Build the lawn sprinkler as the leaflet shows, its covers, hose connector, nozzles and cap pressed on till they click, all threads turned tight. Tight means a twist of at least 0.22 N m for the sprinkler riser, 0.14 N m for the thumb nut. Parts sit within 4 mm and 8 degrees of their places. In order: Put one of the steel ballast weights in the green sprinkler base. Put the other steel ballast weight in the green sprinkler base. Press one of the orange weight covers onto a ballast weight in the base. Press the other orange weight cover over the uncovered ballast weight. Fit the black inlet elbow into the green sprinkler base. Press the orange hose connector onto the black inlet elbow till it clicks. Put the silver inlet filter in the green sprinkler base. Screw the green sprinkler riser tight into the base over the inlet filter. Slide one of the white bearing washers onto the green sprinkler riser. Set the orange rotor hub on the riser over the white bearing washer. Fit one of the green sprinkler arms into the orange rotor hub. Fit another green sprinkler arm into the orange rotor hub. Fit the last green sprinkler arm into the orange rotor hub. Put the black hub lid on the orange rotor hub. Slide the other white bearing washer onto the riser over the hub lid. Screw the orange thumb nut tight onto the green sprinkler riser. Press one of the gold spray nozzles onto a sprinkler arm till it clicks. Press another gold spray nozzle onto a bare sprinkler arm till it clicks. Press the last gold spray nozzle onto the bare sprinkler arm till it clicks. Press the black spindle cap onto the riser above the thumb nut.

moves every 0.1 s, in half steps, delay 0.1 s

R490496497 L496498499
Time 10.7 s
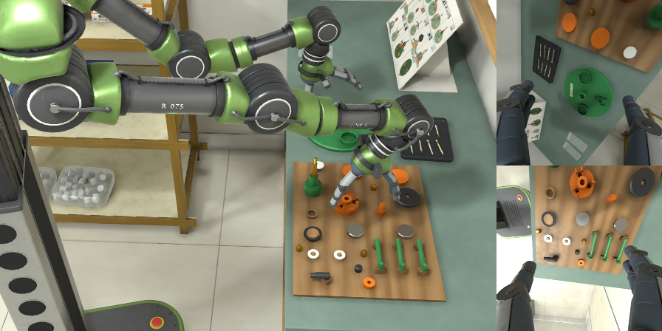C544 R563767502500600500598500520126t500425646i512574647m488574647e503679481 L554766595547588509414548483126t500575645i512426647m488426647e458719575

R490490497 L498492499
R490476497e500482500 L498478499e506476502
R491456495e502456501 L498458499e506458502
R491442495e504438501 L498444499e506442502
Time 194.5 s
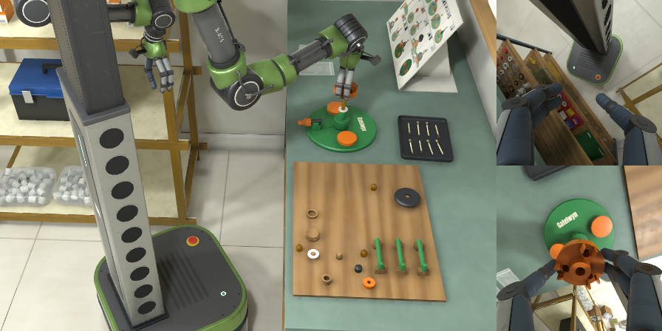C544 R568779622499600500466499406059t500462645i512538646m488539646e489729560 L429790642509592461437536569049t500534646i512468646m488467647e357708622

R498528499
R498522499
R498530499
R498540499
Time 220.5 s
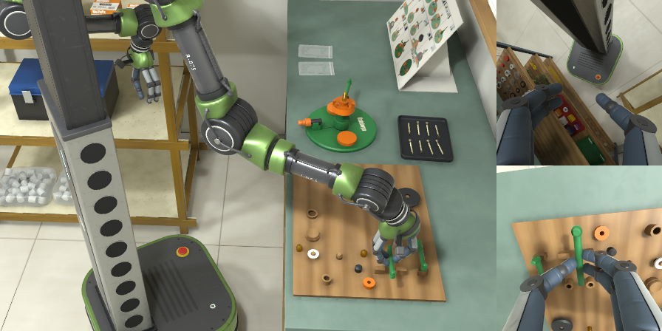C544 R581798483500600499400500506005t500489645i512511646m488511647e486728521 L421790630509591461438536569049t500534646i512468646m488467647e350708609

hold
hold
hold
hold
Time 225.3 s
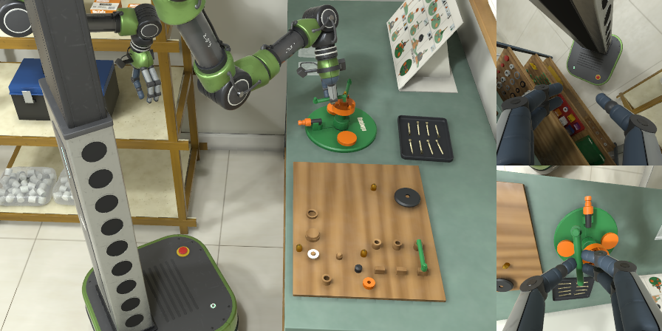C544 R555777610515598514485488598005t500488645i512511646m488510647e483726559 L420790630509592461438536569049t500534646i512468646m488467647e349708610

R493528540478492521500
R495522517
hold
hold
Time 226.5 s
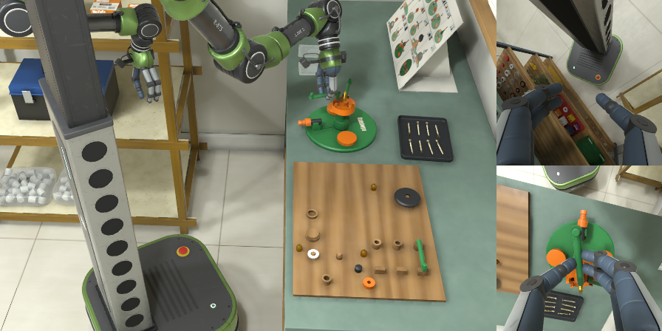C544 R554781619500600500475500597005t500488645i512511646m488510647e492718572 L420790630509592461438536569049t500534646i512468646m488467647e349708610

hold
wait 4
R499504496502496499500
R499510496503492497500
R499518496
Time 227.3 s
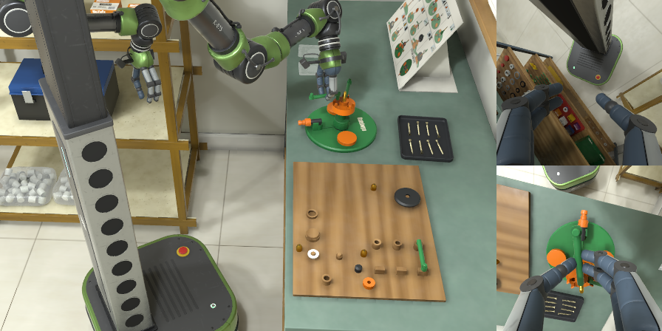C544 R554781619501600500475500597005t500488645i512511646m488510647e492718571 L420790630509592461438536569049t500534646i512468646m488467647e349708610

R499518496
R497518497
R499514498
R499512498
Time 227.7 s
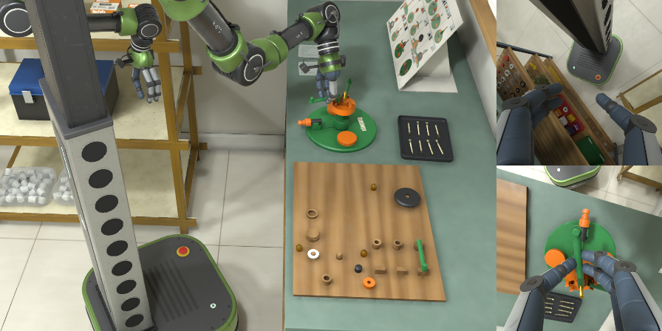C544 R554784618502600501472499596005t500488645i512511646m488510647e491719570 L420790630509592461438536569049t500534646i512468646m488467647e349708610

R499512498
R499512498
R498512499
hold
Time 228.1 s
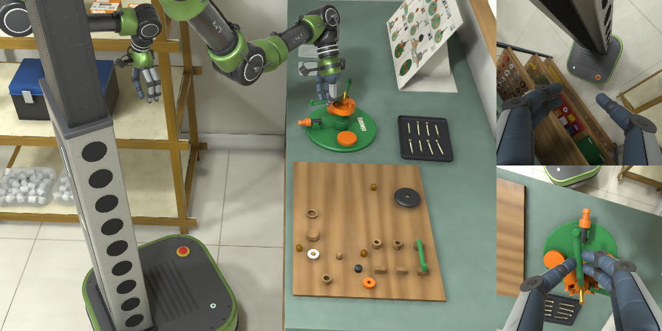C544 R554787618502600501472499596005t500488645i512511646m488510647e491719571 L420790630509592461438536569049t500534646i512468646m488467647e349708610

hold
hold
hold
hold
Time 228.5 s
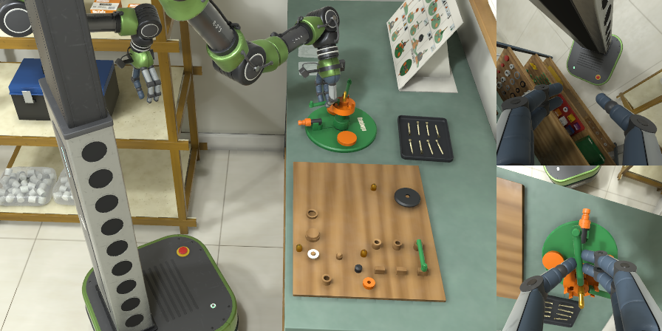C544 R554788619502600501472499596005t500488645i512511646m488510647e491719571 L420790630509592461438536569049t500534646i512468646m488467647e349708610

hold
R499504498
R499508498
R501512498
R501510498
hold
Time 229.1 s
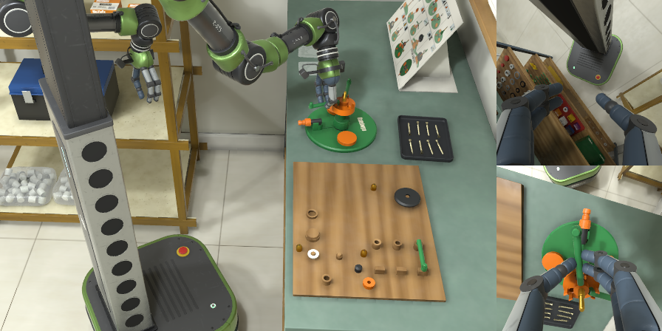C544 R554789618502600501472499596005t500488645i512511646m488510647e491719571 L420790630509592461438536569049t500534646i512468646m488467647e349708610

Rt500511496i500490496m500488495
R499500498t500504499i500496499m500496499
Rt500499500i500501500m500501500
Rt500498500i500502500m500502500
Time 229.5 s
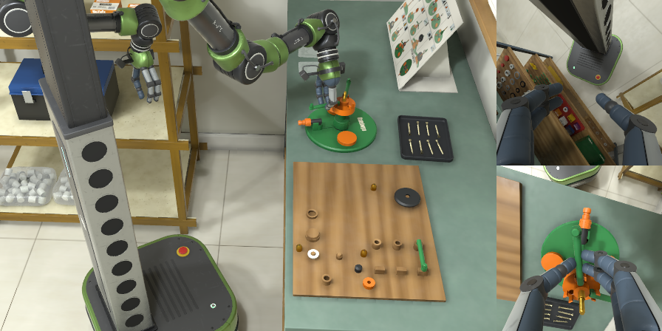C544 R554790618502600501472499596006t500488645i512511646m488510647e491719571 L420790630509592461438536569049t500534646i512468646m488467647e349708610

Rt500497499i500503499m500503499
Ri500503500
Ri500502500m500502500
Rt500499500m500503500
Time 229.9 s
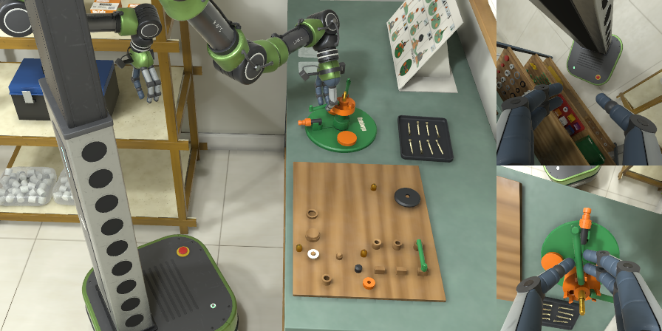C544 R554790618502600501472499596013t500484645i512515646m488514647e491719571 L420790630509592461438536569049t500534646i512468646m488467647e349708610

hold
Rt500499501
hold
Ri500501501
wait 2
R498486499
R499474498502502499500
R501456488505508497500
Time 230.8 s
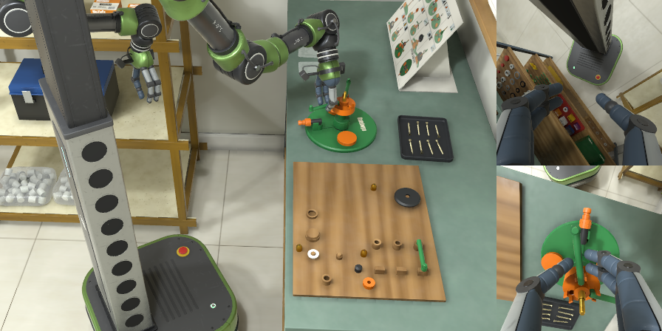C544 R554790618502600501472499596016t500483646i512516647m488516647e491719571 L420790630509592461438536569049t500534646i512468646m488467647e349708610

R507448475508520494500t500497500i500503500m500503500
R514460448518540486500
R522480427529558479500
R525500414535572476500
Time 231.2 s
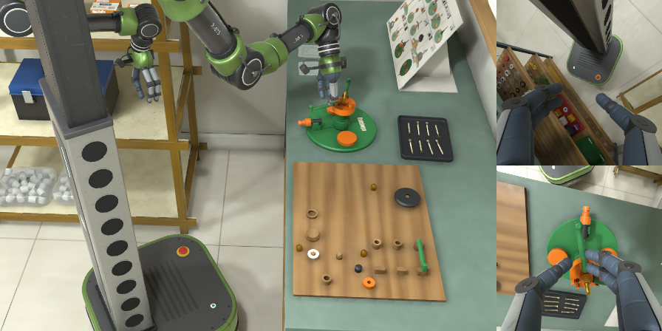C544 R555782616506600505481496598020t500481646i512518647m488518647e489721567 L420790630509592461438536569049t500534646i512468646m488467647e349708610

R528508412537580479500
R527510416536584483500
R526510420534586488500
R524508426533588492500
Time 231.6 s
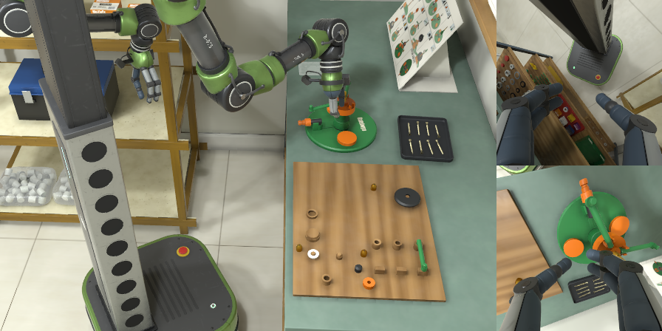C544 R560783602523595519522476595022t500480646i512519647m488519647e484727554 L420790630509592461438536569049t500534646i512468646m488467647e349708610

R523508430532588496500
R523508432529588500500
R523508432528590503500
R524508434525590509500
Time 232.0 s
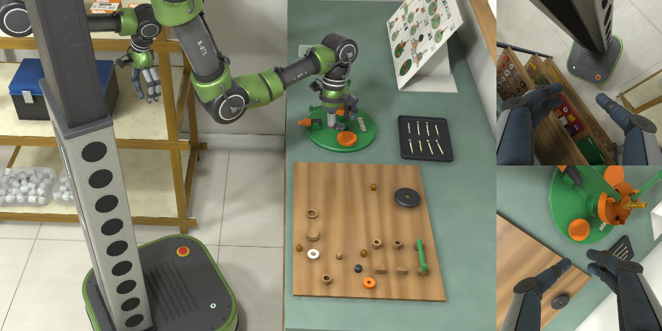C544 R565784590537591521562459567022t500480646i512519647m488519647e480729547 L420790630509592461438536569049t500534646i512468646m488467647e349708610

R524508434524590513500
R524508434521590516500
R526508434520590520500
R526508433518588524500
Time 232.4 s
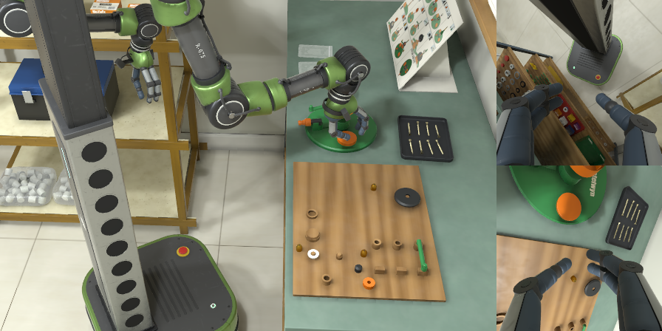C544 R569786579541590514588457522022t500480646i512519647m488519647e482729543 L420790630509592461438536569049t500534646i512468646m488467647e349708610

R529506431516588527500
R527508429514586531500
R530506425512586534500
R531508421508582541500
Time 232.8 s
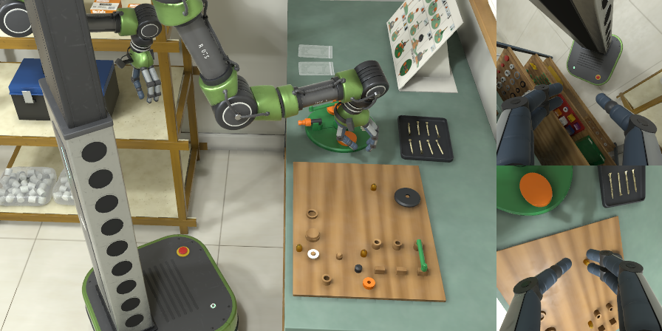C544 R573787568531595504591471472022t500480646i512519647m488519647e488728541 L420790630509592461438536569049t500534646i512468646m488467647e349708610

R534508418506580545500
R535508416506580541500
R535510416506582533500
R533508418503586519500
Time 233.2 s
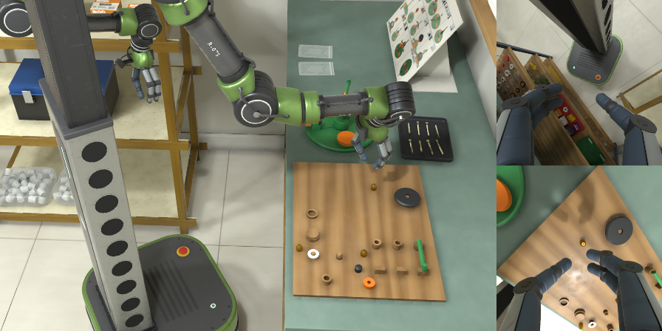C544 R579789555508600499572493431022t500480646i512519647m488519647e501722537 L420790630509592461438536569049t500534646i512468646m488467647e349708610

R531508417502590509500
R528508419499592502500
R526508418500594500500
R528508420501594498500
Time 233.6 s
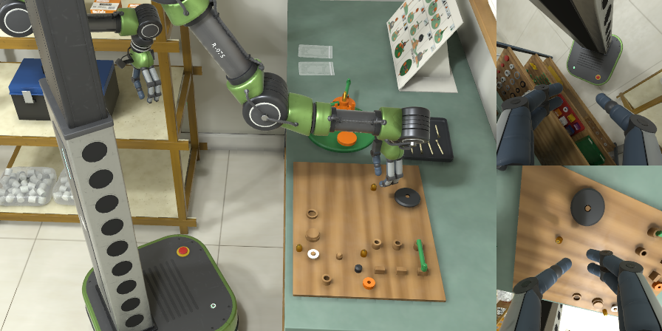C544 R584791541498600499531500405022t500480646i512519647m488519647e505720531 L420790629509592461438536569049t500534646i512468646m488467647e349708610

R528508420501594498500
R528510420499594498500
R528510420499594498500
R530508419499594498500
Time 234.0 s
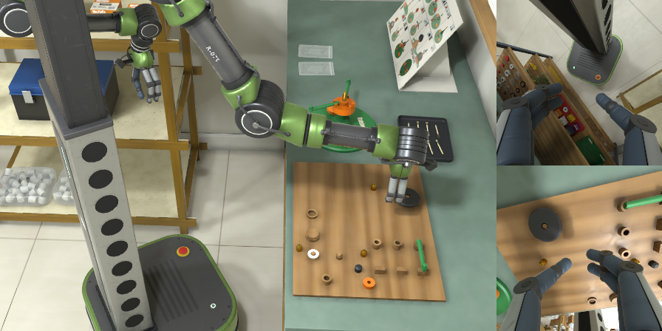C544 R589793528498600500477500403022t500480646i512519647m488519647e502721526 L420790629509592461438536569049t500534646i512468646m488467647e349708610

R530508421499592498500
R528508420499592498500
R528510420498592499500
R528508420498594499500
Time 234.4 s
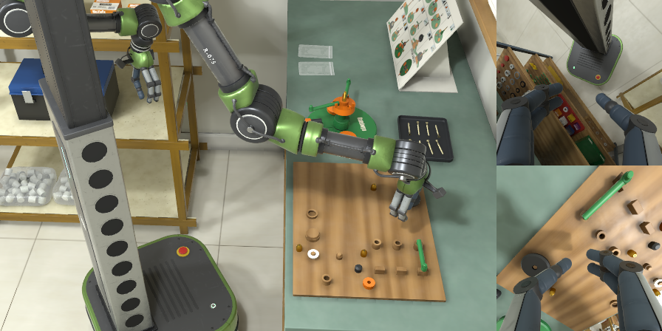C544 R594795515499600500431499428022t500480646i512519647m488519647e501722523 L420790629509592461438536569049t500534646i512468646m488467647e349708610

R530508421499592498500
R528508427499588498500
R526506434499580498500
R518504447498564499500
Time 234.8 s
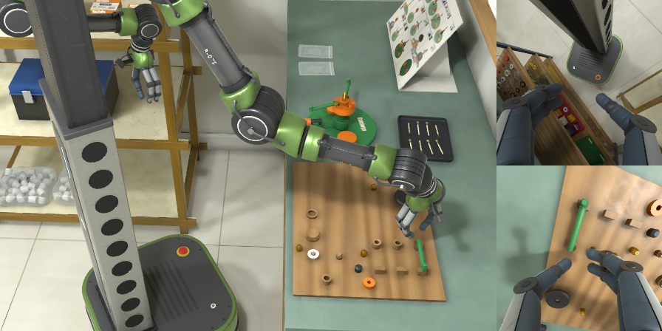C544 R599796501499600501404499472022t500480646i512519647m488519647e502721521 L420790629509592461438536569049t500534646i512468646m488467647e349708610

R513502460498548499500
R508500477498528499500
hold
hold
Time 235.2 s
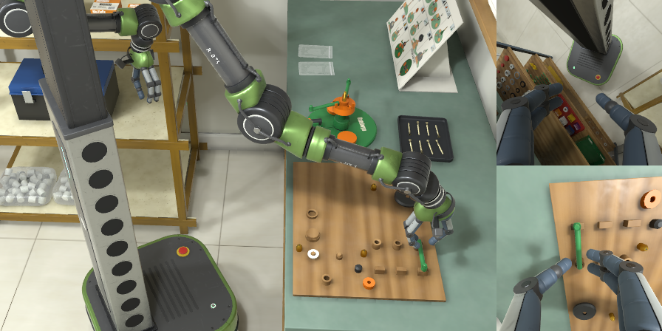C544 R602797494499600501400499503022t500480646i512519647m488519647e505719519 L420790629509592461438536569049t500534646i512468646m488467647e349708610

hold
hold
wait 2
R495498503
hold
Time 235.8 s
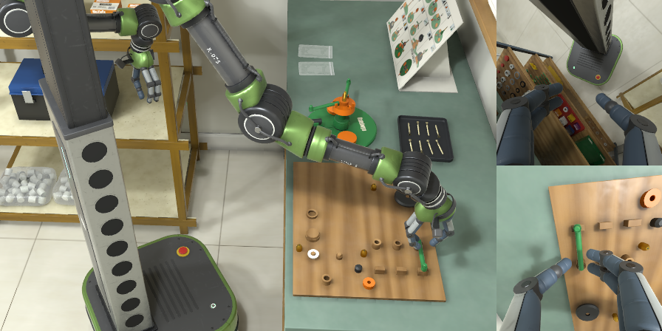C544 R602797494500600500400499505022t500480646i512519647m488519647e505719519 L420790629509592461438536569049t500534646i512468646m488467647e349708610

hold
hold
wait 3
R498516501
R498536501
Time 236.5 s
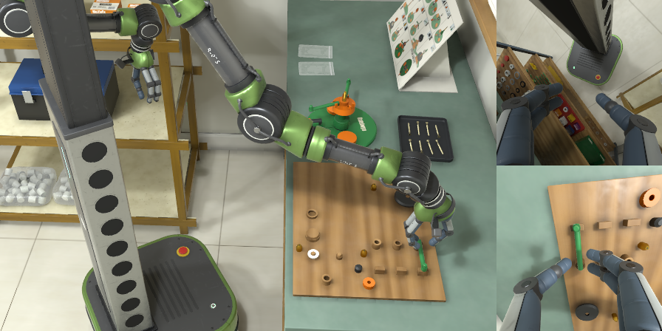C544 R602797494499600500400499505022t500480646i512519647m488519647e505719520 L420790629509592461438536569049t500534646i512468646m488467647e349708610

R498548501
R498546501
R498536501
R498526501
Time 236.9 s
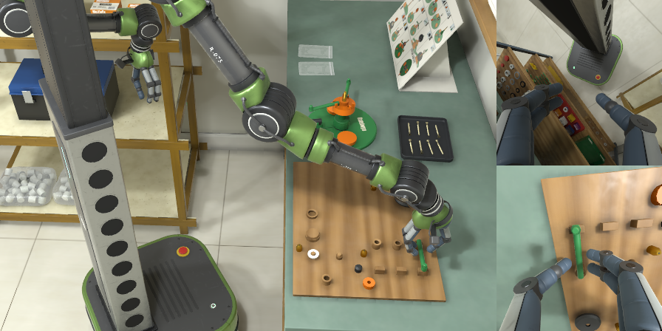C544 R602805494499600500400499505022t500480646i512519647m488519647e508717519 L420790629509592461438536569049t500534646i512468646m488467647e349708610

R498514499
hold
hold
Rt500505500i500495500m500496500
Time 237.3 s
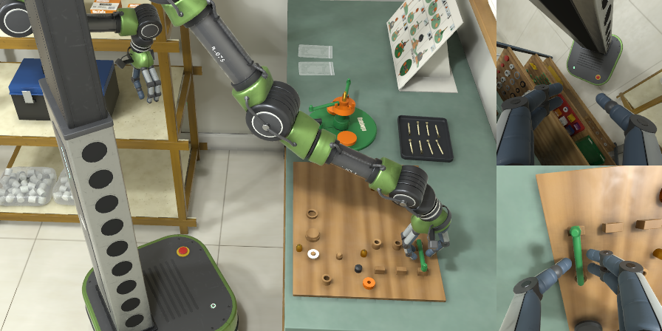C544 R602808494499600500400499505022t500480646i512519647m488519647e510716518 L420790629509592461438536569049t500534646i512468646m488467647e349708610

Ri500494500m500495500
Rt500506500i500494500m500495500
Rt500506500i500494500m500495500
Rt500506500i500494500m500495500
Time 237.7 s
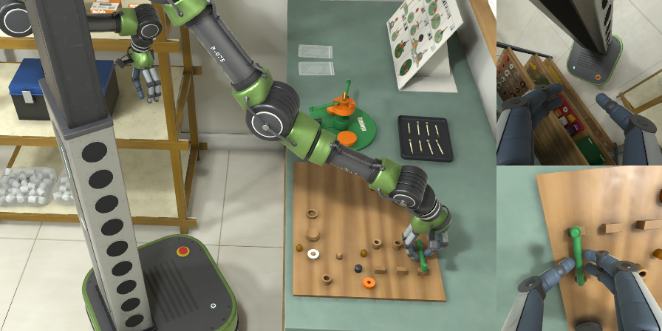C544 R602808494499600500400499505011t500486646i512513647m488514647e510716518 L420790629509592461438536569049t500534646i512468646m488467647e349708610

Rt500501500i500498500m500495500
Rt500504498i500496498m500498499
Rt500510495i500491496m500493497
Rt500517492i500487494m500489495
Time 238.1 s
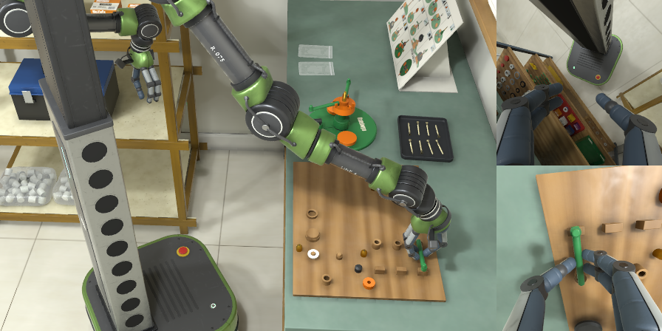C544 R602808494499600500400499505007t500487646i512512647m488512647e510716518 L420790629509592461438536569049t500534646i512468646m488467647e349708610

R499498502t500518491i500485493m500487494
Rt500517492
hold
Ri500486494
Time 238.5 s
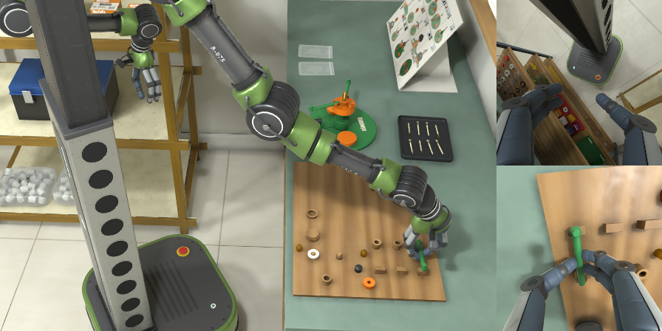C544 R602808494499600500400499505005t500489645i512511647m488511646e510716518 L420790629509592461438536569049t500534646i512468646m488467647e349708610

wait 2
R498484501
R498466501
R498446501
R498432501
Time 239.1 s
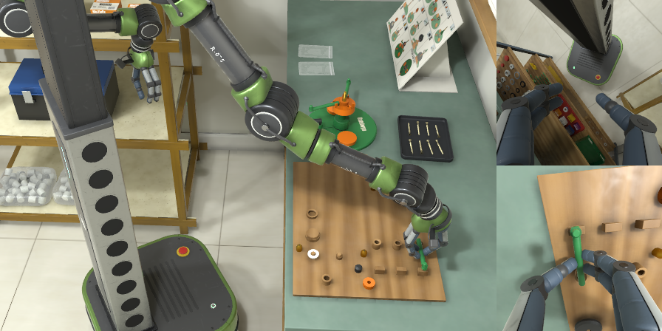C544 R602806494499600500400499505005t500489645i512511647m488511646e509717519 L420790629509592461438536569049t500534646i512468646m488467647e349708610

R497420505
R494416515501498498500
R488416544500492500500
R480422582500484500500
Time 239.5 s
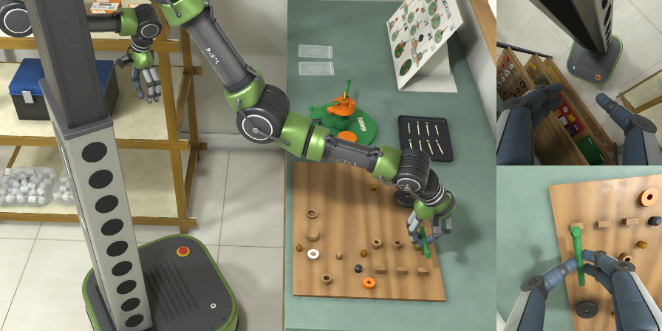C544 R602794495500600500400500505005t500489645i512511647m488511646e504720520 L420790629509592461438536569049t500534646i512468646m488467647e349708610

R473440615500476500500
R470460635500472500500
R467478644500470500500
R467484646500468500500
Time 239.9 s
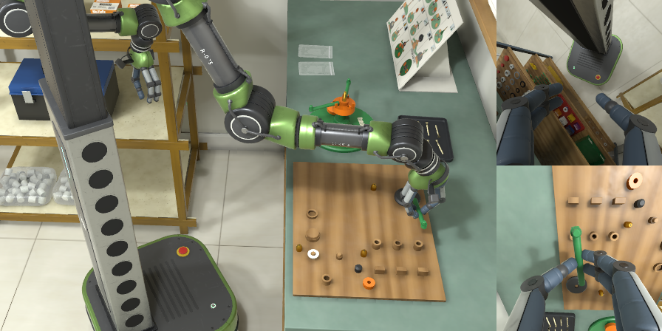C544 R599784510500600500400500494005t500489645i512511647m488511646e496724526 L420790629509592461438536569049t500534646i512468646m488467647e349708610

R467486646500468500500
R467486646502468501500
R467486646502470501500
R467486646502470501500
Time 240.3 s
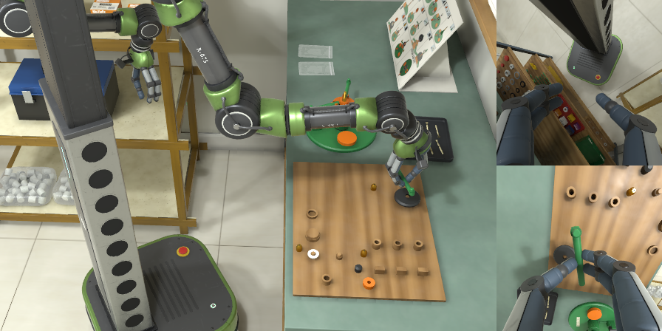C544 R594781534501600499403500476005t500489645i512511647m488511646e490727533 L420790630509592461438536569049t500534646i512468646m488467647e349708610

R467484646502470501500
R467484646502468501500
R467486646502468501500
R467486646500470500500
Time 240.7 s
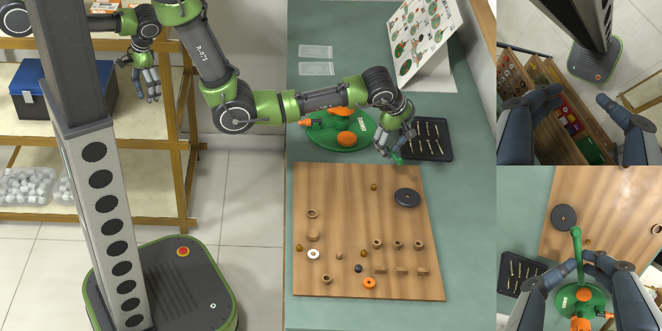C544 R589779559500600500409500459005t500489645i512511647m488511646e487728539 L420790630509592461438536569049t500534646i512468646m488467647e349708610

R469486645500470500500
R467484644500470500500
R467484644502468501500
R467486644502470501500
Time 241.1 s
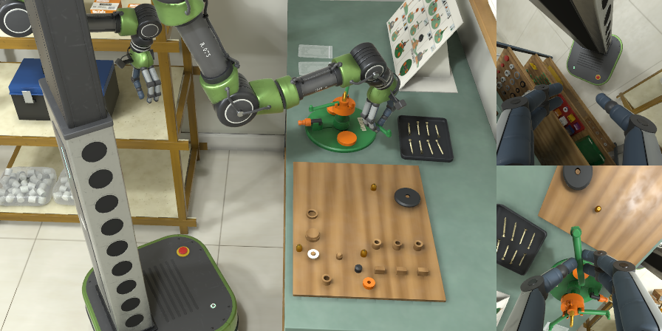C544 R583777583500600499417500444005t500489645i512511647m488511646e487728544 L420790630509592461438536569049t500534646i512468646m488467647e349708610

R470494635502472501500
R473506617502476501500
R480522584
R488532553
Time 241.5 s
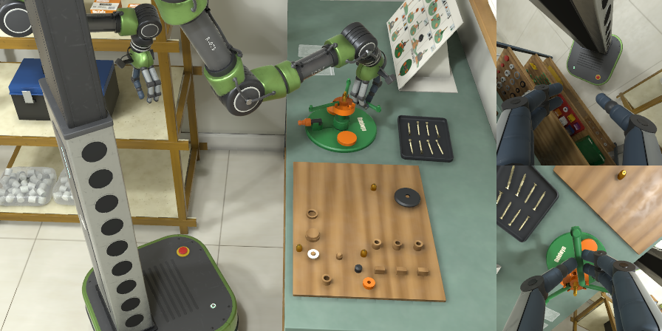C544 R579776605500600499427500431005t500489645i512511647m488511646e490725552 L420790630509592461438536569049t500534646i512468646m488467647e349708610

R493528525
R496516507
hold
hold
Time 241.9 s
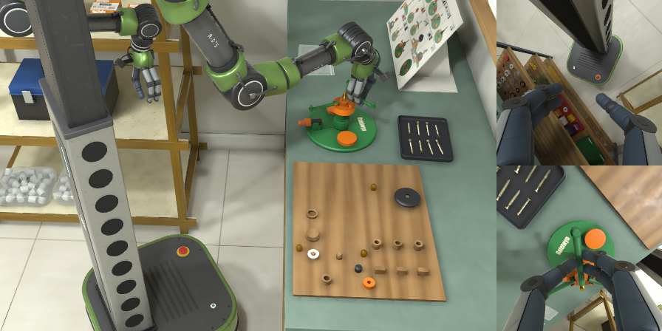C544 R577781612500600500430500429005t500489645i512511647m488511646e491724554 L420790630509592461438536569049t500534646i512468646m488467647e349708610

hold
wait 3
R501498498
Rt500515493m500487494
hold
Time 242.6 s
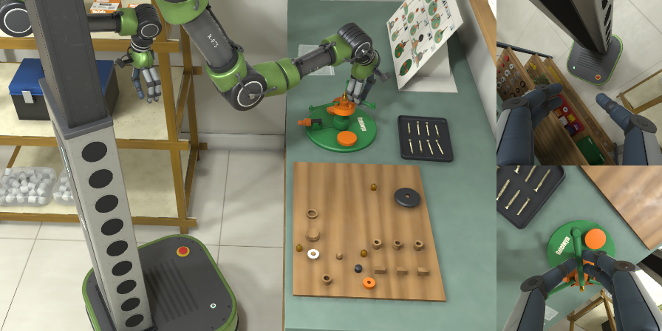C544 R577781612500600500430500429005t500489645i512511647m488511646e491725554 L420790630509592461438536569049t500534646i512468646m488467647e349708610

R499498498
hold
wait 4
R501506498496500507500
R502514499492500512500
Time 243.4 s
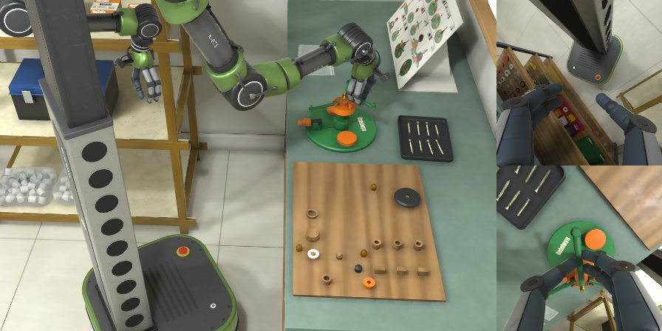C544 R577781612500600500430500429005t500489645i512511647m488511646e491725554 L420790630509592461438536569049t500534646i512468646m488467647e349708610

R504518499492500512500
R502520501
R500516500
R499514498
